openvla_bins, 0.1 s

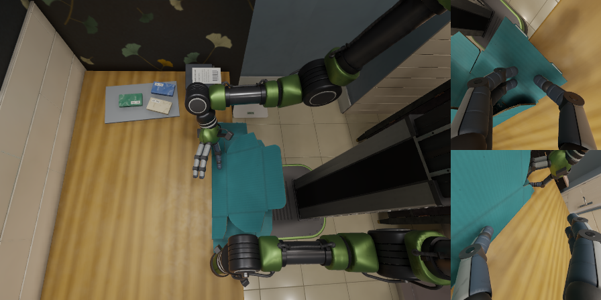R -50 62 739, 0 99 15, -43 14 -89, 122, tips 0 -65 149, 12 74 147, -12 74 147. L 15 326 726, 12 19 98, -77 63 -3, 26, tips 0 22 145, 12 -21 147, -12 -21 147. Base. Camera 1675, 7 -33 -94

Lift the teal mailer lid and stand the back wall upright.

128 129 131 128 128 128 255 128 127 128 128 128 128 128 128 128 128 128 128 128 128 128 108 128 128 128 128 128 128 128 128 128 128 128 128
